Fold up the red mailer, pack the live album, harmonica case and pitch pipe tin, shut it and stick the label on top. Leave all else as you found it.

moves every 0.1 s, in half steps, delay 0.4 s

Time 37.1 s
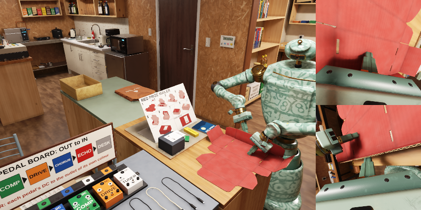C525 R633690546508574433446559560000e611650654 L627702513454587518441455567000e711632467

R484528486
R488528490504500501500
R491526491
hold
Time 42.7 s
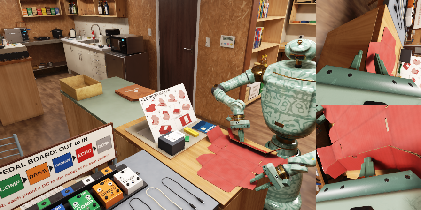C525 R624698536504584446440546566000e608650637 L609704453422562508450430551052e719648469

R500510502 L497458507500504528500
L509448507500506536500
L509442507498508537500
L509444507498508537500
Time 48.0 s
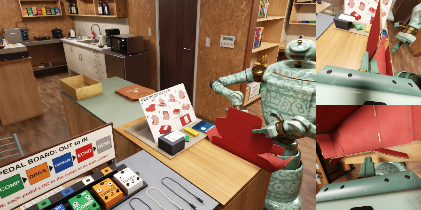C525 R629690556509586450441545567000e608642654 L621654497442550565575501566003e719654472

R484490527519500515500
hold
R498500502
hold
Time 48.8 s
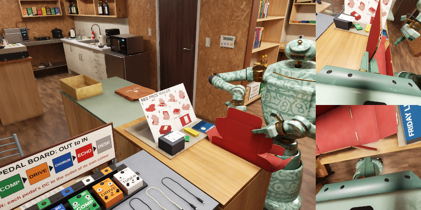C525 R623687571492596475435514574000e605634654 L621654497442550564575501566003e719654472

R506558497500500498500
R472538492501498494500
R439516483500498490500
R423504472498498486500 L500510500
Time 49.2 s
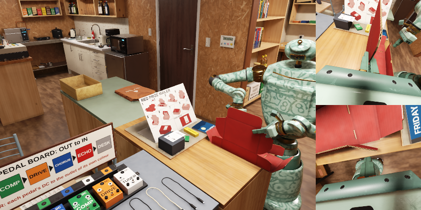C525 R624694571492596475434514574000e606637653 L621654497442550565575501566003e719654472

R429502461496498485500
R447500444495498483500
R467498430497498480500
R492498422501496480500 L502510502
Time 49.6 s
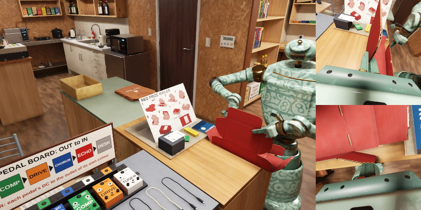C525 R615701568499597475435518573000e606640653 L621654497442550565575501566003e719654472

R516498423509494482500
R540500433518494485500
R559498448523494490500
R572500470523494494500
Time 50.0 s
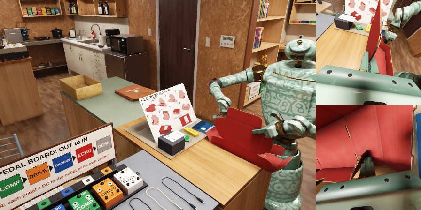C525 R607701554514596474436529572000e605642640 L620654497442550564574501567003e719654472

R577500486522496497500
R552500496514498500500
R514498500502500502500
R468500505486502502500
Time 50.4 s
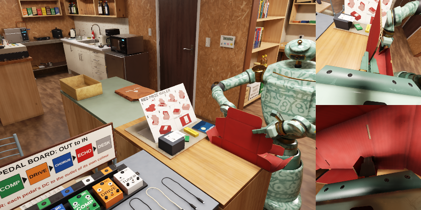C525 R616701544522597487436525573000e604641625 L621654497442550565575501566003e719654472

R433498513474506504500
R421494525469508507500
R426488532468508505500
R436480528469506499500
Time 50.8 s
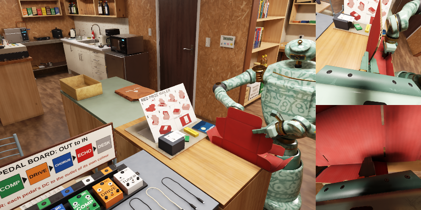C525 R622701543522597491435521573000e605640619 L621654497443550565575501566003e719654472

R442472519470506493500
R450464504470506489500
R454460491469506485500
R455458483471506482500
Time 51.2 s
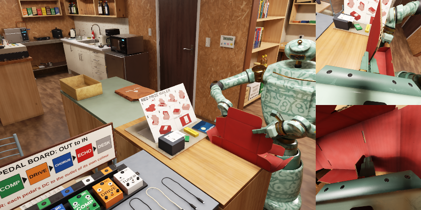C525 R609699548518594472438533571000e604642633 L621654497443550565575501566003e719654472

R454458481471504480500
R454456481471504482500
R454458481471504482500
R451466473475504486500
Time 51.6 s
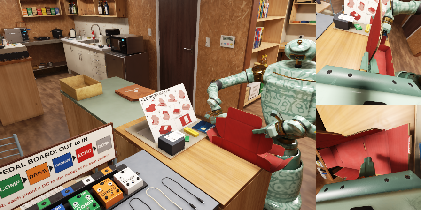C525 R598692548525584451444554564000e605643644 L621654497443550565575501566003e719654472

R446482466480504489500
R447502462489504494500
R456526464495502497500
R472544474
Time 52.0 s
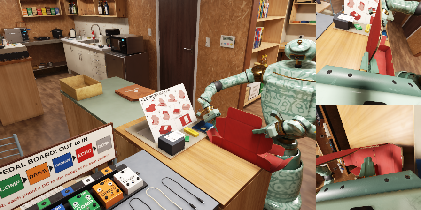C525 R587682544534566433455574551000e606645642 L621654497443550565575501566003e719654472

R490554489501502504500
R515542516508506515500
R534520535516508524500
R540504536517510530500e494476580
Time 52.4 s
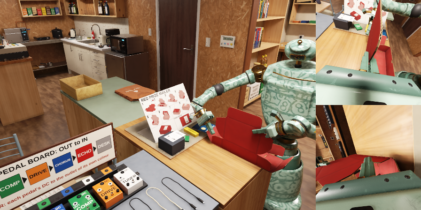C525 R578686537536561429459578547000e606648629 L621654497443550565575501566003e719654472

R536502525517510530500e495472559
R533502515517508530500
R530502511517506530500
R537502504519506529500
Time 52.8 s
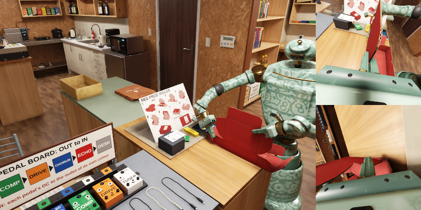C525 R583692542522571433451567555000e607648640 L621654497443550565575501566003e719654472

R544504497521506529500
R554504483520502525500
R556506471520502523500
R551506453517502520500
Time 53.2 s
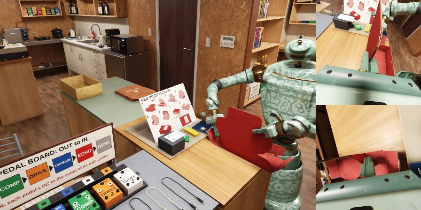C525 R590692544502582442441548566000e606643646 L621654497443550565575501566003e719654472

R543504439513502516500
R527502427506502513500
R512500425502500510500
R502500451499500506500
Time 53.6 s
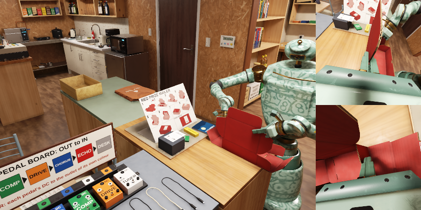C525 R601693538485587454436527572000e604643636 L621654497443550565575501566003e719654472

R500496486500500500500
R499478533503498491500
R496460565507496483500
R488448579508494474500
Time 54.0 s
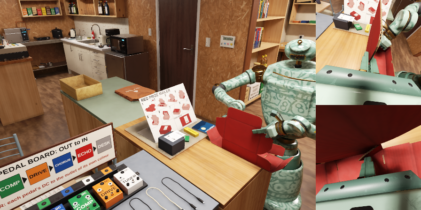C525 R604693526479588457435521573000e605644622 L621654497443550565575501566003e719654472

R478446576506492471500
R470450578504492475500
R464460583503494479500
R461466587505496481500
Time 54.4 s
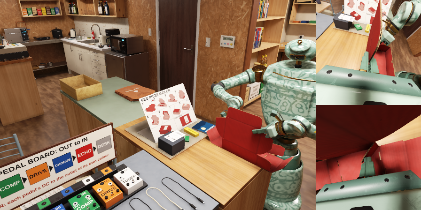C525 R603687535489591459436525573000e603639629 L621654497443550565575501566003e719654472

R463472585506496485500
R476482554505496491500
R489492522
hold
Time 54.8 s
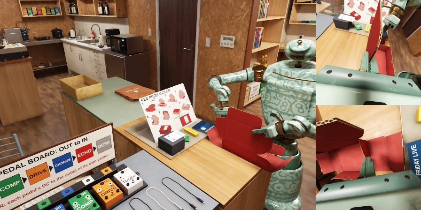C525 R596678552505592461437533571000e603633645 L621654497443550565575501566003e719654472

hold
R471516537507500507540
R444530572514502514540
R433538588519502515540
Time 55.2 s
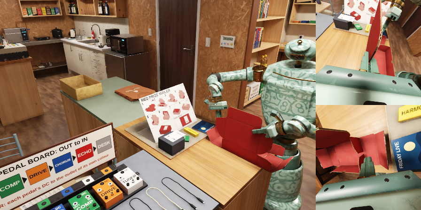C525 R593675559509593463437534570000e603631650 L621654497443550565575501566003e719654472

R439538578519502515531
R452548558514502512500
R471558537509500509500
R492560511
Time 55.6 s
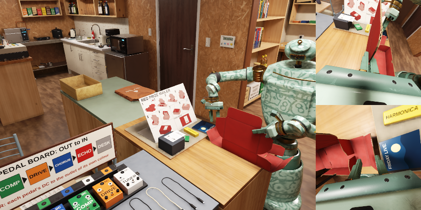C525 R584680571502596471436524573049e605630656 L621654497443550565575501566003e719654472

R507550491
R524528472500500502500
R533504462
R540486455498500498500
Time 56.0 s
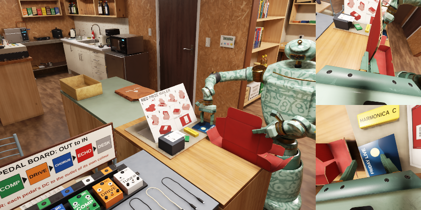C525 R577690580496598478435514575070e606632659 L621654497443550565575501566003e719654472

R541478453493500491500
R541478455483500484500
R536478460477500479500
R529484465472500476500
